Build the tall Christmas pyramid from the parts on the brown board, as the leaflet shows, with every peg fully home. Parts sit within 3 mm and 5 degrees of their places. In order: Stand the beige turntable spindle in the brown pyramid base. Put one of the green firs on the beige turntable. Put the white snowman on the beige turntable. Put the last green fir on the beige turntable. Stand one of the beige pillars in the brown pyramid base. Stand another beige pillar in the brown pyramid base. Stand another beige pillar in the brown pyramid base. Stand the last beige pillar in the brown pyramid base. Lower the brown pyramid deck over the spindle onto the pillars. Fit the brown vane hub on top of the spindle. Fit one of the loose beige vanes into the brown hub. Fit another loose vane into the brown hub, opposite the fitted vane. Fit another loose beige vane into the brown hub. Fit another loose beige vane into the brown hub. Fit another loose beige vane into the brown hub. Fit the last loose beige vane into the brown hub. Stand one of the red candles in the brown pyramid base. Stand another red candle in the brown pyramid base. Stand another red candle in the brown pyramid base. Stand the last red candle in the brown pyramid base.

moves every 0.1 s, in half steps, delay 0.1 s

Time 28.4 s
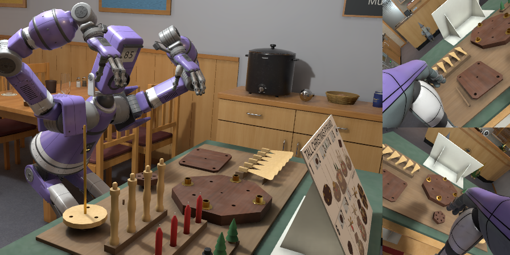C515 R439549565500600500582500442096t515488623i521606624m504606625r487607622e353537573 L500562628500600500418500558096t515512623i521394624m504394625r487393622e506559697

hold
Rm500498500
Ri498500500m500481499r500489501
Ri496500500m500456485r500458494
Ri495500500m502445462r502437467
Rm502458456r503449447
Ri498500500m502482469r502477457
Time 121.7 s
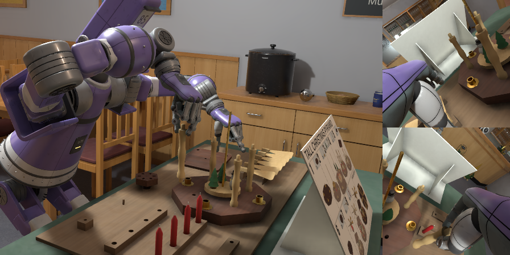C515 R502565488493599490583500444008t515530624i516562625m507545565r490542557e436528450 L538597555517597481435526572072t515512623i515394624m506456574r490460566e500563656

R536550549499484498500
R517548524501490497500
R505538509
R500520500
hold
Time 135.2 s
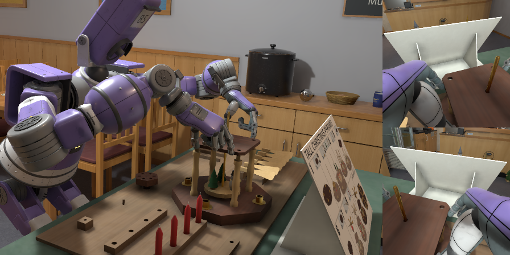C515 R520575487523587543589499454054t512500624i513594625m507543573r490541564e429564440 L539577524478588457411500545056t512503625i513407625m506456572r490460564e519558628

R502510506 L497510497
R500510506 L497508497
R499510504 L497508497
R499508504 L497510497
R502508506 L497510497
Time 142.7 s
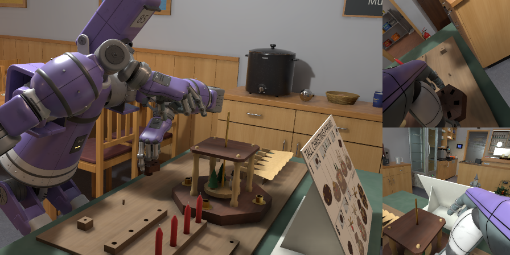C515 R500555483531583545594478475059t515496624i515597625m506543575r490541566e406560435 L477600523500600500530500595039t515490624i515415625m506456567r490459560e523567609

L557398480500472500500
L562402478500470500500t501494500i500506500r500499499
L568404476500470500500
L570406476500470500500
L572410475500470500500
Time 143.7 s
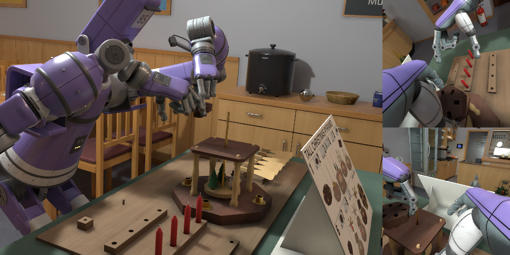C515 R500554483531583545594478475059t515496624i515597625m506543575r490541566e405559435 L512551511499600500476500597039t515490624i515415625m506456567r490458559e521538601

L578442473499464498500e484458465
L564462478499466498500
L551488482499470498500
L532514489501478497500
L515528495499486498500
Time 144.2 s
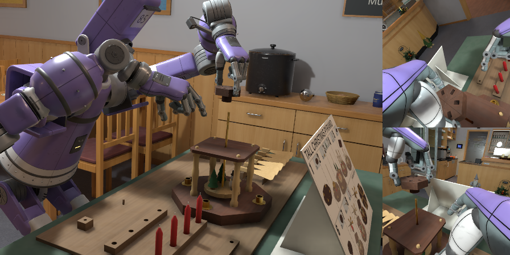C515 R500555483531584545594478475059t515496624i515597625m506543575r490541566e405559435 L529541505499600500449500586039t515490624i515415625m506456567r490458559e518529593

L504528499499494498500
L500516500
hold
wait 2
L498502501
L499506503
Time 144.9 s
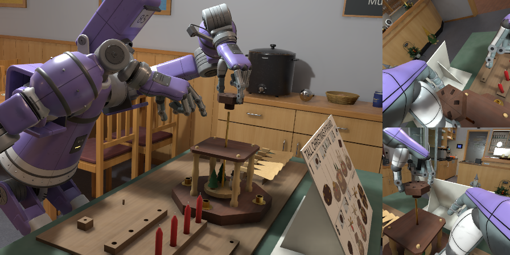C515 R500555483531583545594478475059t515496624i515597625m506543575r490541566e405559435 L530545505500600500446500584039t515490624i515415625m506456567r490458559e519531593

L499508503
L501508502500498500500
L501508502
L500508500
L500510500
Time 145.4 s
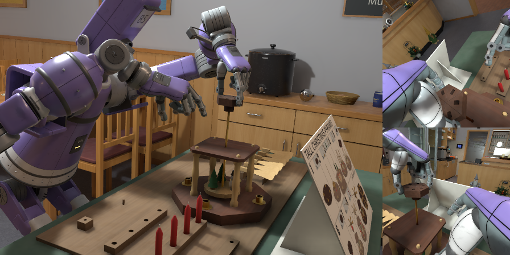C515 R500555483531583545594478475059t515496624i515597625m506543575r490541566e405559435 L530547505500600500445500583039t515490624i515415625m506456567r490458559e519532594

L500512500
L500512500
L500510500
L500508500
L500510500
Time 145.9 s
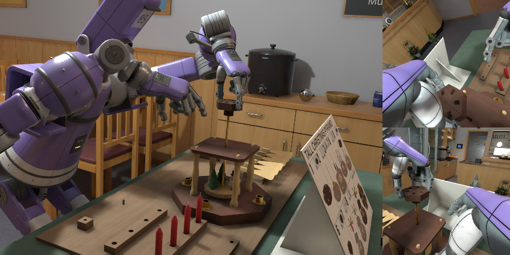C515 R500555483531583545594478475059t515496624i515597625m506543575r490541566e405559435 L530550505500600500445500583039t515490624i515415625m506456567r490458559e520533594

L500510500
L500510500
hold
hold
hold
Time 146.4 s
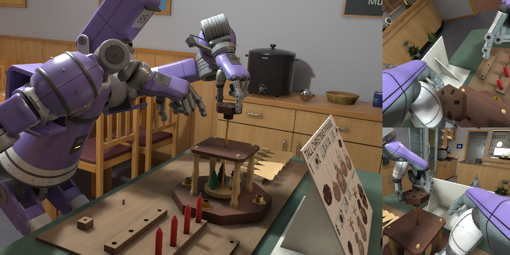C515 R500555483531583545594478475059t515496624i515597625m506543575r490541566e405559435 L530552505500600500445500583039t515490624i515415625m506456567r490458559e520534595

L500502500t500497500i500503500
Lt500499500i500501500
Lt500501500i500499500
Lt500502500i500498500
Lt500503500i500498500
Lt500503500i500497500
Lt500509500i500492500m500500503r500501503
Lt500510500i500491500m500500505r500501505
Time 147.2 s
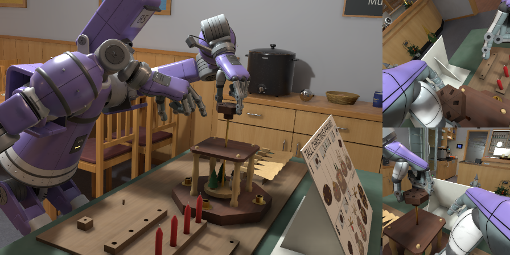C515 R500555483531583545594478475059t515496624i515597625m506543575r490541566e405559435 L530552505500600500445500583045t515493624i515411625m506456567r490458559e520535595

Li500494500m500500506r500501505
Lt500504500r500501504
Lm500500503
hold
hold
hold
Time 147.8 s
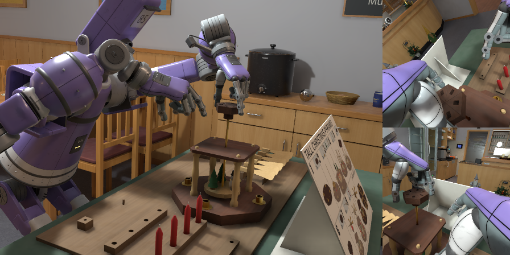C515 R500555483531583545594478475059t515496624i515597625m506543575r490541566e405559435 L530552505500600500445500583058t515503624i515403625m506457574r490460566e520535595

L500492500
L500478500
L500468500
L500466500
L500476500
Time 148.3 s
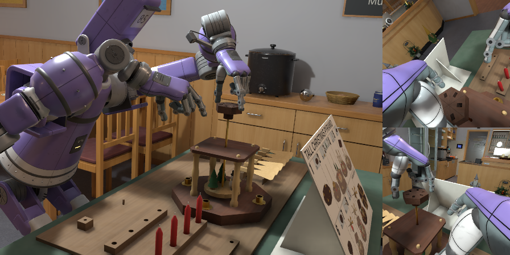C515 R500555483531583545594478475059t515496624i515597625m506543575r490541566e405559435 L530549505500600500445500583058t515503624i515403625m506456574r490460566e520533594

L500488500
hold
L500498500
hold
L503498508501504497500t500494500i500506500
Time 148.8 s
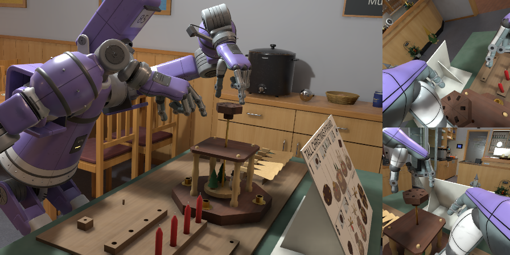C515 R500555483531583545594478475059t515496624i515597625m506543575r490541566e405559435 L530545506500600500445500583058t515503624i515403625m506456574r490460566e519531593

L509494520503510497500t500489500i500512500e500498519
L519484542502514495500t500488500i500512500e501496534
L530472564503518490500t500489500i500512500e501498551
L540472586504524486500t500489500i500512500e501506570
L545486601506528485500t500490500i500512500
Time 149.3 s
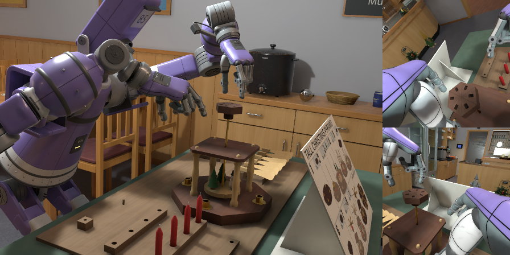C515 R500555483531583545594478475059t515496624i515597625m506543575r490541566e405559435 L534542514505600501453501588039t515491624i515417625m506456574r490460566e519531600

L545510607506532485500t500491500i500512500
L541538600504534488500t500491500i500505500
L535564589504538492500t500491500i500505500
L530586581504540494500t500499499i500504499m500500499
L524596564502540495500t501497499i501508499m500500497r500500497e486562570
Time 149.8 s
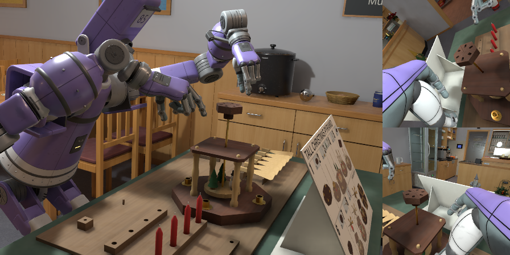C515 R500555483531583545594478475059t515496624i515597625m506543575r490541566e405559435 L545547539517599501481502598018t515476625i515430625m506457574r490460566e519541622

L519606555501540497500t500501500i499500500m500500501r500500501e482558563
L513612544500538500500t500495500i500502500m500500501r500499500e480554553
L511618537498536501500t500500501i500498501r500500502
L508618529498536501500t500499500i500502500
L507622525498536501500t500499500i500499500
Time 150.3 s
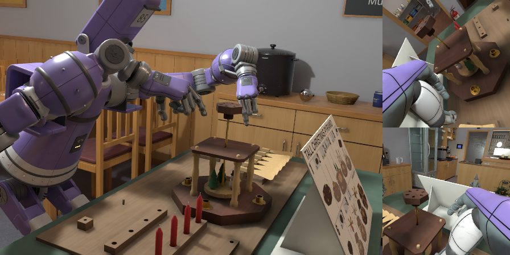C515 R500554483531583545594478475059t515496624i515597625m506543575r490541566e405559435 L549574553519598495515502599012t515473624i515435625m506457574r490459565e515556637

L507612519498532501500t500499500
L505600513498528501500
L502578506498522501500
L503556501497516499500e502516495
L504532499497508499500
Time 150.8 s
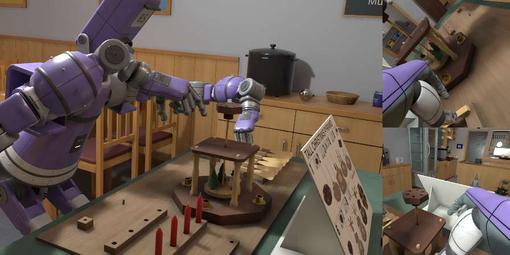C515 R500555483531583545594478475059t515496624i515597625m506543575r490541566e405559435 L550602557516598488541504591013t515473624i515434625m506457574r490460566e512568640

L502514499500504500500
hold
hold
hold
L502512499499500503500
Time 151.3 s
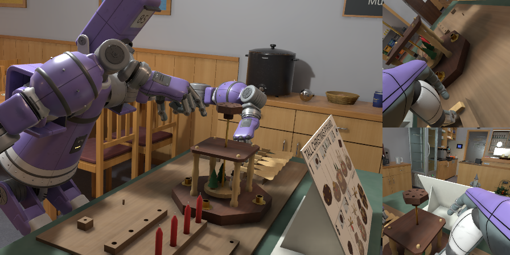C515 R500555483531583545594478475059t515496624i515597625m506543575r490541566e405559435 L551606557516598487545504589013t515473624i515434625m506457574r490460566e513569639

L506524498497500503500
L506530498497500503500
L505526496
L501516497
L500506500
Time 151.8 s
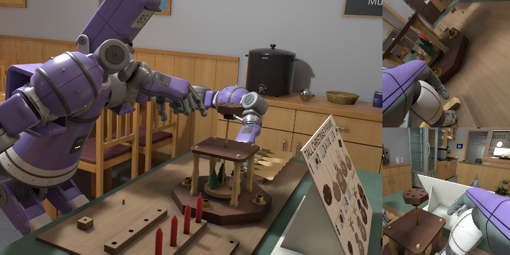C515 R500555483531583545594478475059t515496624i515597625m506543575r490541566e405559435 L552612556514598485545507589013t515473624i515434625m506457574r490460566e513571639

hold
hold
L500502500t500495500i500504500
hold
Lt500495500i500504500
Lt500495500i500504500
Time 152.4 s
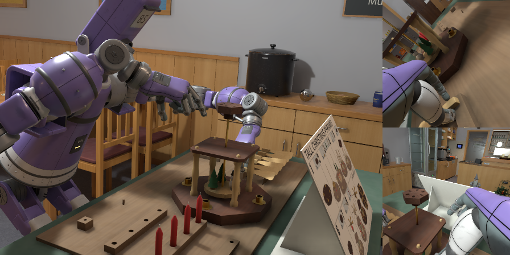C515 R500555483531583545594478475059t515496624i515597625m506543575r490541566e405559435 L552612556514598486545507589008t515469624i516437625m506457574r490460566e513571639

Lt500495500i500504500
Lt500495500i500505500
Lt501495500i501505500
Lt501497499i500502499
Lt501493498i501505498m500500498r500500498
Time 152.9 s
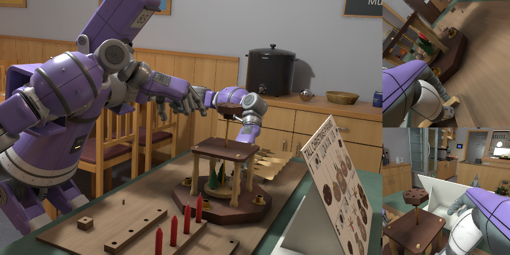C515 R500555483531583545594478475059t515496624i515597625m506543575r490541566e405559435 L552612556514598486545507589002t514465625i516441626m506457574r490460566e513571639

Lm500500497r500500497
L500494500t501493498i501506498m500500497
L503478501m500500497r500500497
L503462501500498500500m500500497r500500497
L502450499500492500500t501495499i500504499m500500497
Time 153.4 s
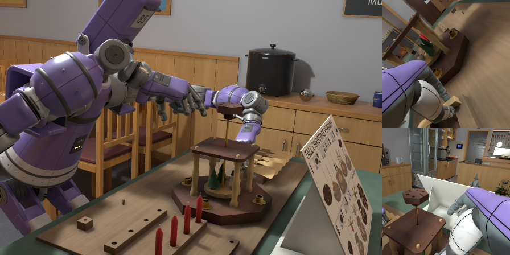C515 R500555483531583545594478475059t515496624i515597625m506543575r490541566e405559435 L552609556514598486545507589000t514464625i516442625m506456570r490460562e513571639

L497436492502482499500r500499498
L494420483502470499500e502462506
L488408470502462499500i501505499r500499500
L483408462502458499500
L480408454499456498500
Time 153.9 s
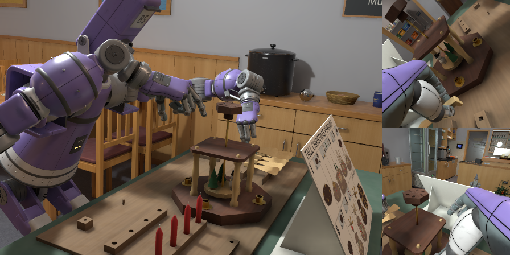C515 R500555483531583545594478475059t515496624i515597625m506543575r490541566e405559435 L551590552517598491524505597001t514464625i516441626m507456568r490459560e513564639

L479406450499452498500
L478412448502454499500
L477410445502454499500
L476412443502452499500e518438437
L477416445502452499500t501494498i500506498e514430432
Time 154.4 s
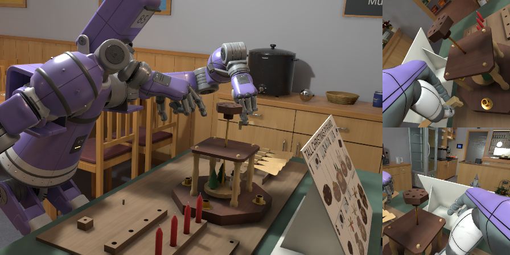C515 R500555483531584545594478475059t515496624i515597625m506543575r490541566e405559435 L545566539520598500482504598001t514465625i516441626m507456568r490459560e518553630

L477418445503452501500t501495498i500505498
L476422443501452502500
L475424439500450500500
L475430441502450499500
L474438443502448499500
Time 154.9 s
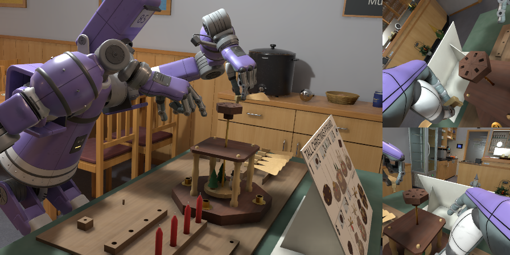C515 R500555483531584545594478475059t515496624i515597625m506543575r490541566e405559435 L539546525517598510442502581001t515465624i516442625m507456568r490459560e520535609

L477448445502446499500
L481470452503450501500
L486496465503458501500e474468437
L493516479502468499500
L497526492500482500500
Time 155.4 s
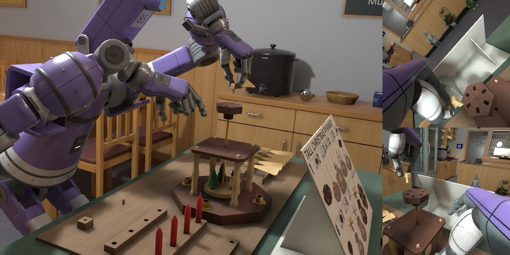C515 R500555483531584545594478475059t515496624i515597625m506543575r490541566e405559435 L534538513510598518413500550001t515465624i516442625m507456568r490459560e513521587

L499524498500492500500
L500514500
hold
hold
hold
L500502500499500498500
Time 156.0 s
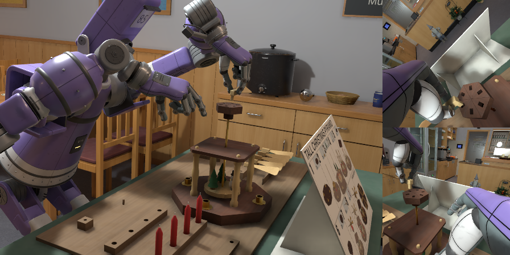C515 R500555483531583545594478475059t515496624i515597625m506543575r490541566e405559435 L533542513509598519411500545001t515465624i516442625m507456568r490459560e513522585

L500504500499500496500
L499506503498498494500
L499508503497498492500
L499508503
L498510501
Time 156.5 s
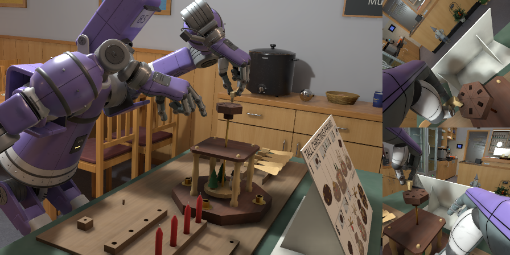C515 R500555483531583545594478475059t515496624i515597625m506543575r490541566e405559435 L533543513513598517410505544001t515465624i516442625m507456568r490459560e514522586

L500510500
L500512500
L500510500
L500510500
L500510500
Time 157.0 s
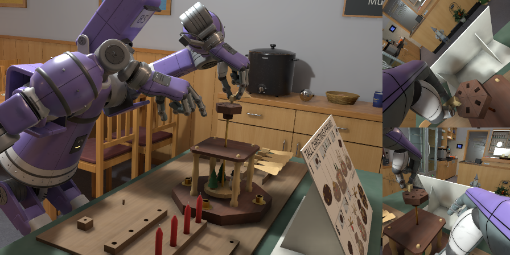C515 R500555483531583545594478475059t515496624i515597625m506543575r490541566e405559435 L533545513514598517410505544001t515465624i516442625m507456568r490459560e515523586

L500512500
L500508500
L500504500
hold
hold
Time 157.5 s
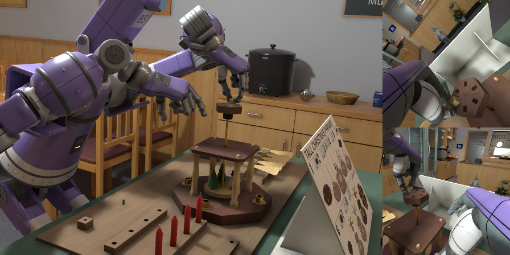C515 R500555483531583545594478475059t515496624i515597625m506543575r490541566e405559435 L533547513514598517410505544001t515465624i516442625m507456568r490459560e515525586

hold
Lt500497500i500502500
Lt499500500i500501500
Lt500501500i500499500
Lt500502500i500498500
Lt501502500i500497500
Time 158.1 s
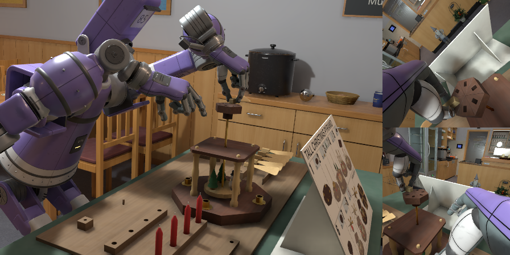C515 R500555483531583545594478475059t515496624i515597625m506543575r490541566e405559435 L533547513514598517410505544003t514466625i516441626m507456568r490459560e515525586

Lt500503500i499497500
Lt500506500i499495500m500500502r500501502
Lt500505500r500501504
Lt501503500i500496500m500500502r500501504
Lm500500502r500500503
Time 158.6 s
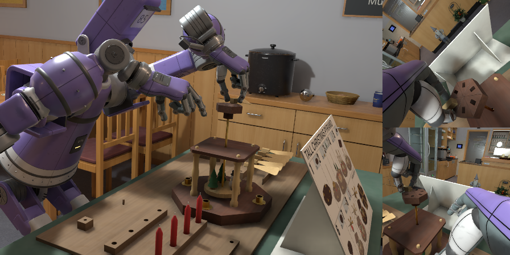C515 R500555483531583545594478475059t515496624i515597625m506543575r490541566e405559435 L533547513514598517410505544011t514472625i515435626m507456570r490460563e515525586

Lm500500502r500500502
Lm500500502
Lm500500502
Lm500500502
L499490498
L499474496500498500500
L503458497496492501500
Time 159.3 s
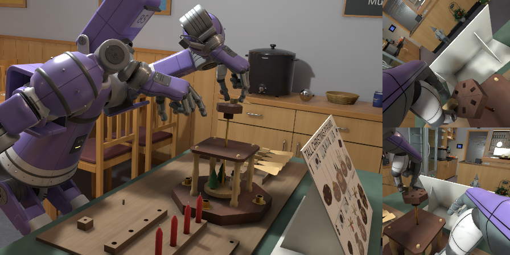C515 R500555483531583545594478475059t515496624i515597625m506543575r490541566e405559435 L533546513513598517410505544013t515472625i515433626m507456573r490460566e515524586

L513450502491482505500
L537456515486474509500
L563478535481466513500e503498522
L582508554477462514500e518516545
L587530567475462513500e525532561
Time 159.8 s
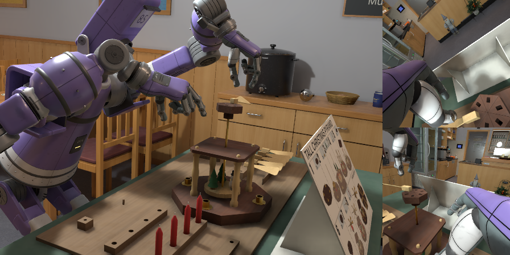C515 R500555483531583545594478475059t515496624i515597625m506543575r490541566e405559435 L542537517503600508403501524013t515472625i515433626m507456574r490460566e513521586

L583546575477462512500e527542567
L576558580481464511500e525548572
L566562581482464508500e519548574
L559568585484462508500e513550576
L549570587485462505500e507548576
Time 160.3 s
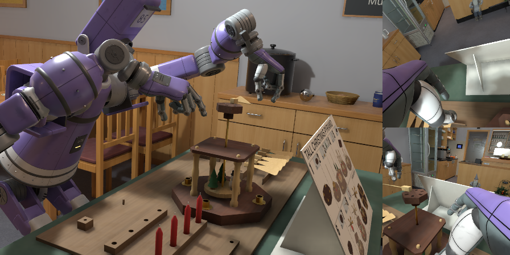C515 R500555483531583545594478475059t515496624i515597625m506543575r490541566e405559435 L561551536494599488401493491013t515472625i515433626m507456574r490460566e519531603

L543574589486462503500
L533576590488460502500
L525578591489460499500
L516578590490458497500
L510580590492456496500
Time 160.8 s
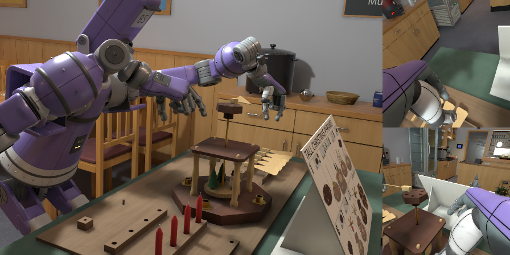C515 R500555483531583545594478475059t515496624i515597625m506543575r490541566e405559435 L571570558499597475410488458013t515472625i515433626m507456574r490460566e519544623

L501578589494456494500e475532568
L493580589495456491500
L484576584496456489500
L479578581496454489500
L478576571496456489500
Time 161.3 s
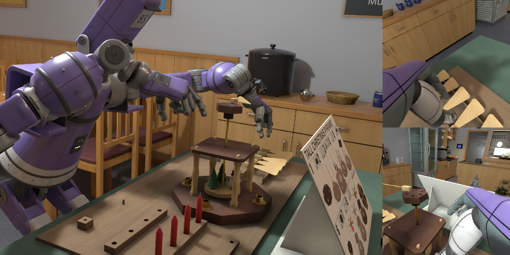C515 R500555483531583545594478475059t515496624i515597625m506543575r490541566e405559435 L570590581517595473432491427013t515472625i515433626m507456574r490460566e512554641

L478570558498462488500
L485556537499470490500
L493544517498478494500
L499530504499488496500
hold
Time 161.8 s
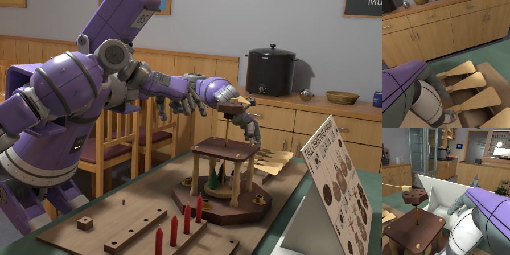C515 R500555483531583545594478475059t515496624i515597625m506543575r490541566e405559435 L567605592532592477455494411013t515472625i515433626m507456574r490460566e508561648

L501502497
R500500500
hold
L500500500
L500502500
L504512501495500504500
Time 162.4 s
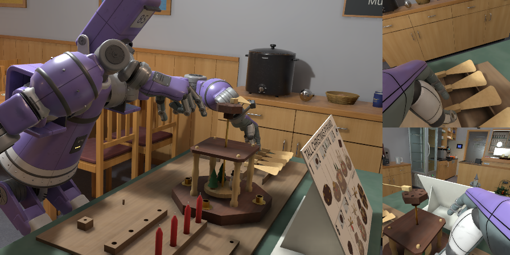C515 R500555483531583545594478475059t515496624i515597625m506543575r490541566e405559435 L567606592533592477455494411013t515472625i515433626m507456574r490460566e508561647

L510522499492500507500
L512528498e501502497
L509524495499500503500e506502492
L504516494e504502494
Le503500497
